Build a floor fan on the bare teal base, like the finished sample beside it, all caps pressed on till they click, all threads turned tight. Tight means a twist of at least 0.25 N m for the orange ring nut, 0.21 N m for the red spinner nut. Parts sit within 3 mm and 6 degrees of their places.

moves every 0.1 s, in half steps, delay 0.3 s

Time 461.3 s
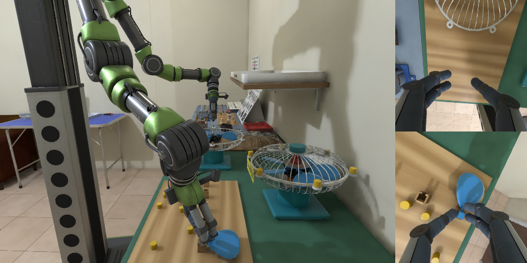C515 R500591366529595493544480413011t500485645i512512647m488513647e442494414 L522567578500600500492500400036t500527646i512474646m488474647e444494568

Rt500501500i500499499m500498499
Rt500505498i500496498m500496498
Rt500508497i500495497m500494497
hold
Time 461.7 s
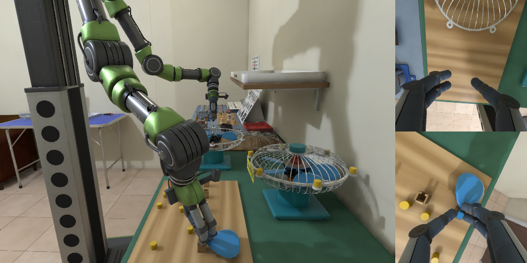C515 R500591366529595492544480413009t500483645i512508647m488510647e442494414 L523567577500600500492500400036t500527646i512474646m488474647e444494568

Rm500493497
Ri500495497
Rt500505498i500494497
Rt500506498i500493497m500492497
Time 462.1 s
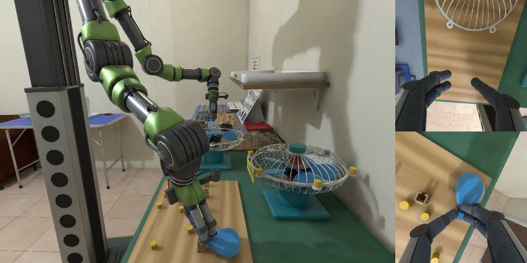C515 R500591366529595492544480413005t500487644i512508646m488510647e442494414 L523567577500600500492500400036t500527646i512474646m488474647e444494568

Rm500491497
Rt500506498
R495492503501500493500
R493482504500500487500
R494464505
R496446511498502492500
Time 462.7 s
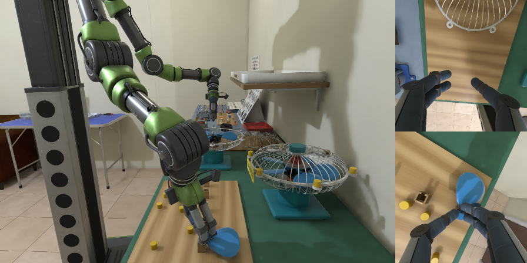C515 R500591366529595492544480412004t500487644i512508646m488510647e441494414 L523567577500600500492500400036t500527646i512474646m488474647e444494568

R501434529503506496500t500504499i500496499m500494498
R507428553505512497500i500497499
R512426586508518498500t500505498m500493497
R515428613511524499500t500506498i500496498
